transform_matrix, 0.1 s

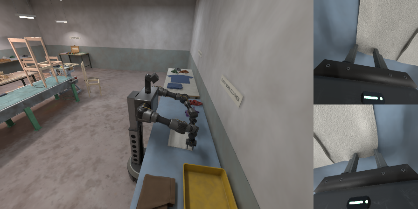R 574 -151 19, 0 0 -100, 100 -3 0, 46. L 579 110 20, 0 0 -100, -100 3 0, 46. Base. Camera 416 -1231 1180, -18 84 -50, 98 22 2
right matrix: 0.030 1.000 -0.004 0.574 1.000 -0.030 0.001 -0.151 0.001 -0.004 -1.000 0.019; gripper: 0.046
left matrix: -0.026 -1.000 -0.004 0.579 -1.000 0.026 0.003 0.110 -0.003 0.004 -1.000 0.020; gripper: 0.046
base: 0.000 0.000 0.000

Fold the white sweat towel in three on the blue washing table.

right matrix: 0.030 1.000 -0.005 0.574 1.000 -0.030 0.000 -0.150 0.000 -0.005 -1.000 0.018
left matrix: -0.027 -1.000 -0.004 0.579 -1.000 0.027 0.002 0.109 -0.002 0.004 -1.000 0.018
